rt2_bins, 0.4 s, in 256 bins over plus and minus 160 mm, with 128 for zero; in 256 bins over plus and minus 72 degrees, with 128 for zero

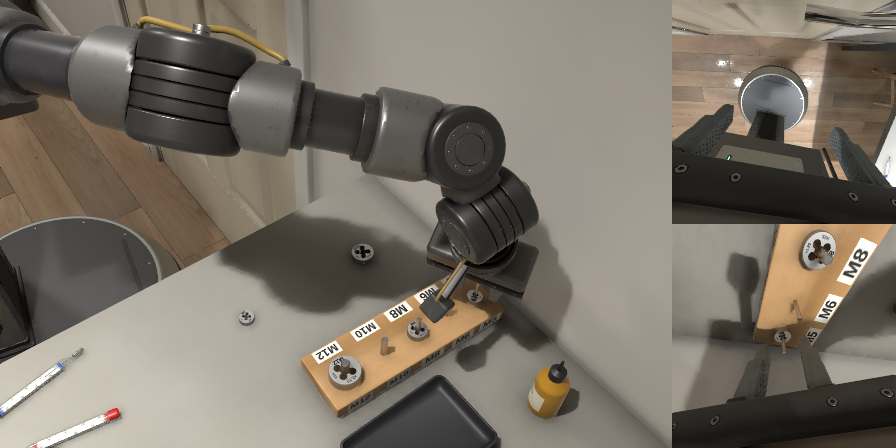R 554 -676 54, 27 21 -94, -62 79 0, 33. L 317 -14 334, 0 0 -100, 0 -100 0, 110. Camera 180 -1054 730, 29 60 -75, 90 -43 0

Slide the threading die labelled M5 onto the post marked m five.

0 115 118 179 128 128 128 179 128 128 128 128 128 128 0
